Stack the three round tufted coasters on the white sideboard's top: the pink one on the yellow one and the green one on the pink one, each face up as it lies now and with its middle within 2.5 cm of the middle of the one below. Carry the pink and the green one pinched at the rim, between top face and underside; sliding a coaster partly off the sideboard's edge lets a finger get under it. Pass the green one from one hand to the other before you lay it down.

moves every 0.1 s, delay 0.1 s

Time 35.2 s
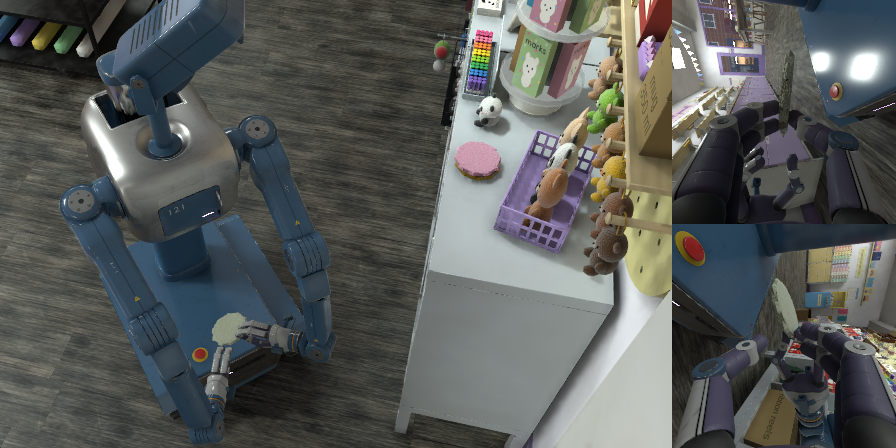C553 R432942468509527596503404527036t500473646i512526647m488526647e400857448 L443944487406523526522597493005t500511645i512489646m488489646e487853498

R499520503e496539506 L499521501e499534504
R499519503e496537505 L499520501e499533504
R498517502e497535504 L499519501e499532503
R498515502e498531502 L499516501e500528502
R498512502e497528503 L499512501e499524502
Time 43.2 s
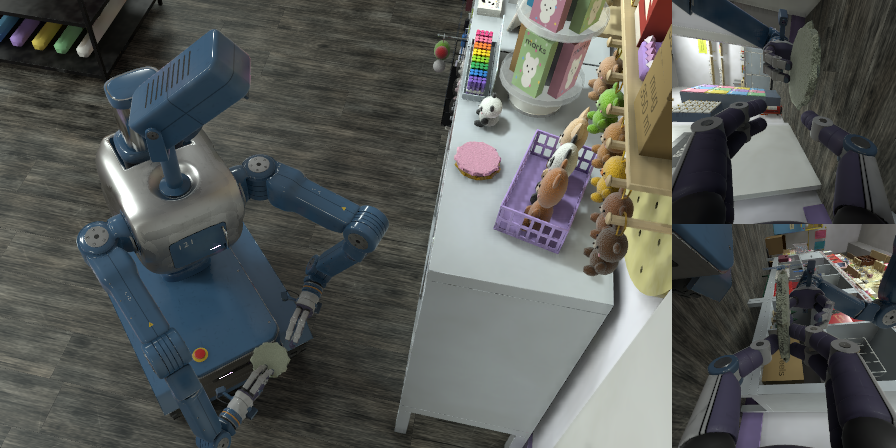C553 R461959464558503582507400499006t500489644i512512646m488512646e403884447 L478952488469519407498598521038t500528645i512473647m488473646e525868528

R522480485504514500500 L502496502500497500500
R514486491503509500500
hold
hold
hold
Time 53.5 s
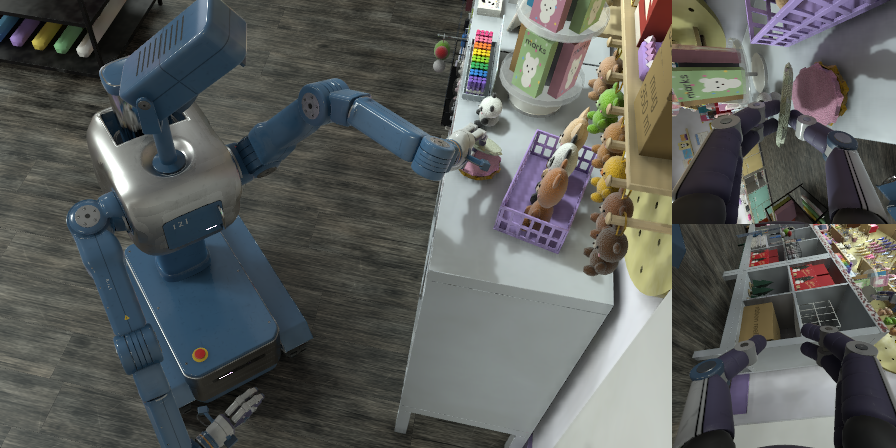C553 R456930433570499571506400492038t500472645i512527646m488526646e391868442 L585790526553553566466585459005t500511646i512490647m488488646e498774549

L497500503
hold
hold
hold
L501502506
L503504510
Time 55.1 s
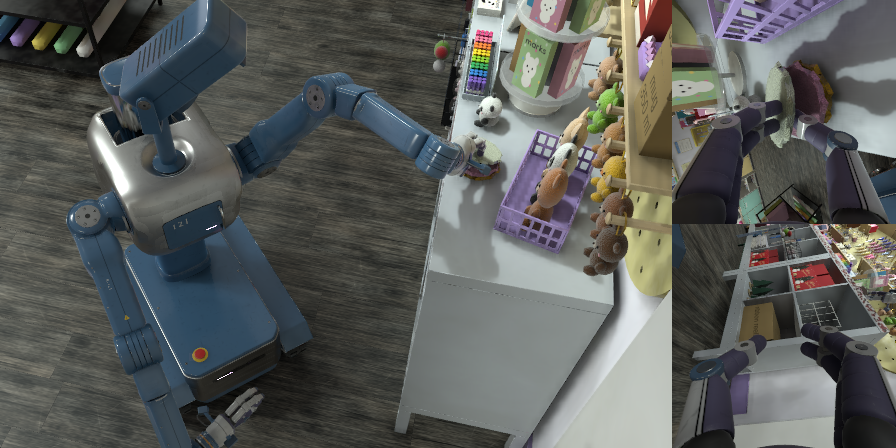C553 R456930433570499571506400492038t500472645i512527646m488526646e391868442 L586801528549564560460577451006t500513647i512491646m488489645e500774555

L498504503492500506500t500501499i500496501m500495501
L499502504491500507500t500502498i500495500m500494500
L498501503490500508500t500505498i500492500m500492500
L496502500491500508500t500504498i500493499m500492500
L495503499491500507500t500504498i500494499m500493500
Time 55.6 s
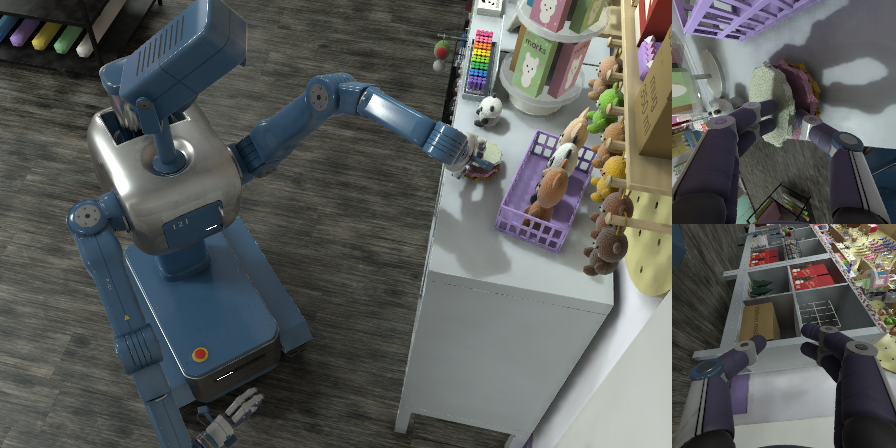C553 R456930433570499571506400492038t500472645i512527646m488526646e391868442 L586804528541577550451564441017t500518646i512484647m488483646e502775556

L494504498492500506500i500499500m500500501
L494504499494499505500t500503500i500501500m500503500
L495504499495499504500t500500501m500504500
hold
L497501502499500501500t500498501
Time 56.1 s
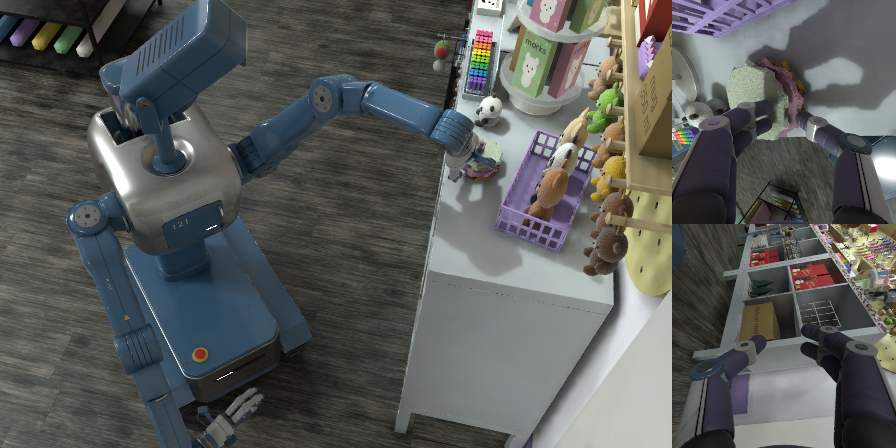C553 R456930433570499571507401492038t500472645i512527646m488526646e391868442 L584806525532586540446551433024t500521645i512481646m488480647e504777556

Lm500501500
hold
L498500502
L497496501502500498500m500501500
L495491499504500496500t500507500i500494500m500495500
L492485495508500494500t500512500i500489500m500489500
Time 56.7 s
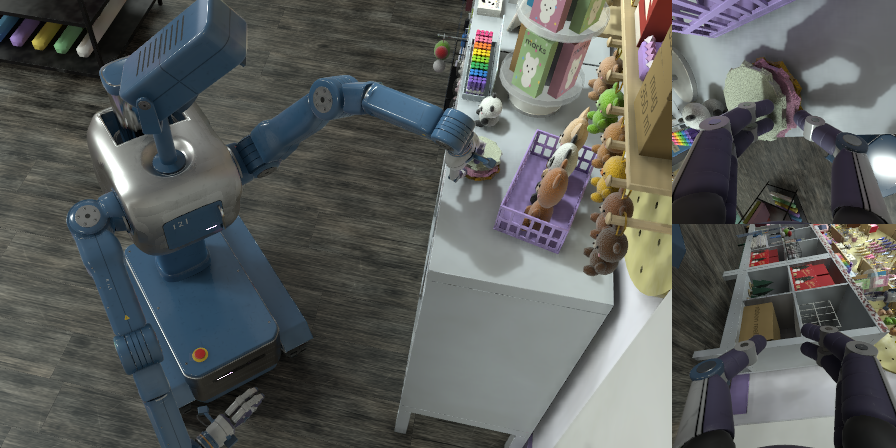C553 R456930433570499571507401492038t500472645i512527646m488526646e391868442 L584805525532586540446551433021t500520645i512481646m488481647e503777555

L489481491510500492500
R498497504 L484479486512500490500t500506500
L481480482512500490500
L480482482512500491500
L483485484510500492500
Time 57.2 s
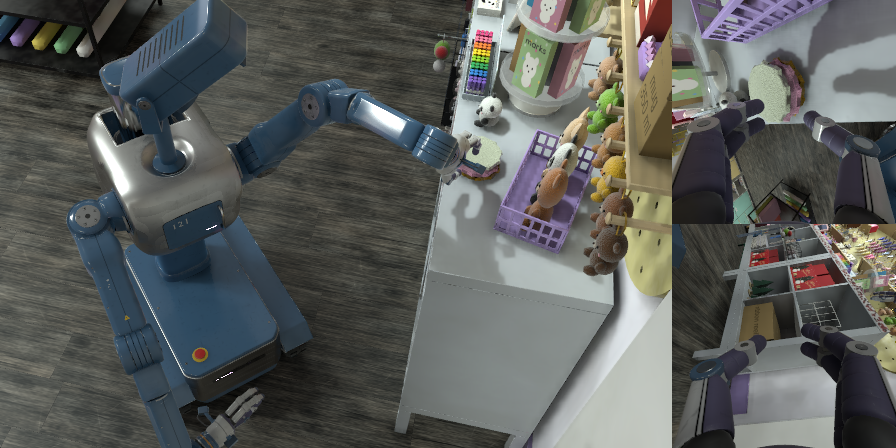C553 R456930433570499571506400492038t500472645i512527646m488526646e391868442 L578796519544572554454569444043t500531646i512470646m488471647e497774547

L489491491506500495500
hold
hold
hold
hold
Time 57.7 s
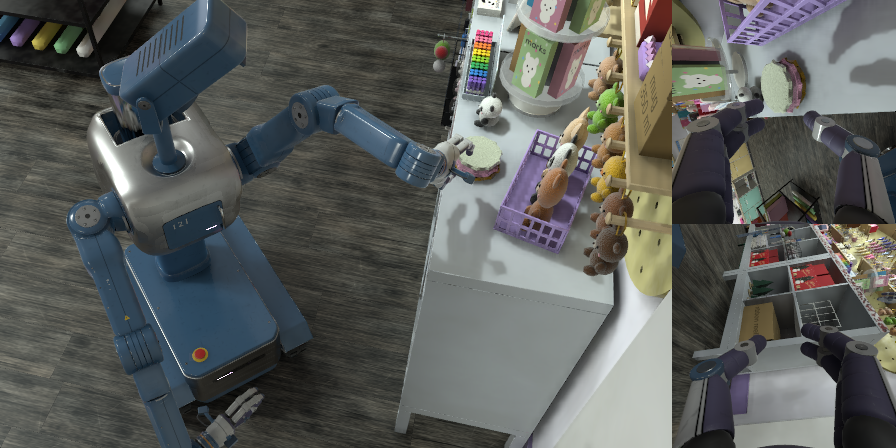C553 R456930433570499571507400492038t500472645i512527646m488526646e391868442 L574791514549563560460578451044t500531646i512470646m488470647e493773542

hold
hold
hold
hold
hold
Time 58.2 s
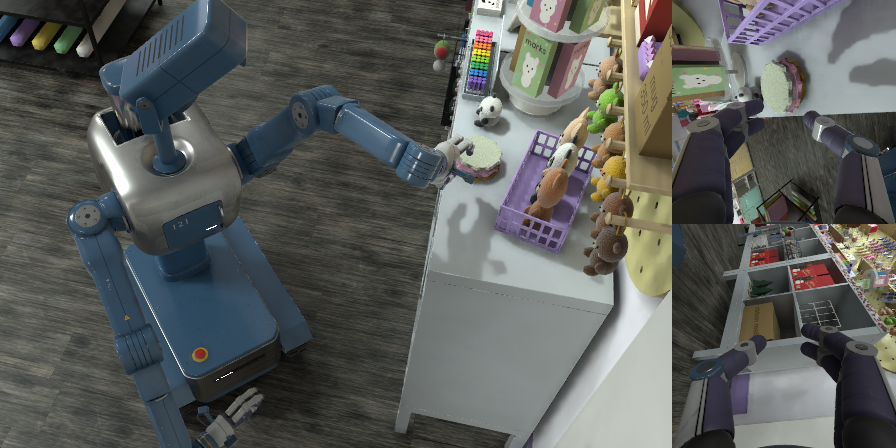C553 R456930433570499571507401492038t500472645i512527646m488526646e391868442 L574791514549563560460577451044t500531646i512470646m488470647e493773542

hold
hold
hold
hold
hold
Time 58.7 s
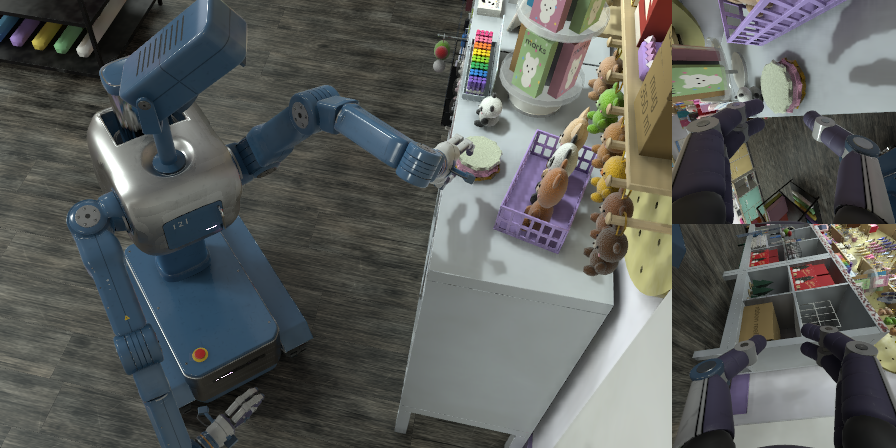C553 R456930433570499571506401492038t500472645i512527646m488526646e391868442 L574791514549563560460577451044t500531646i512470646m488470647e493773542

done
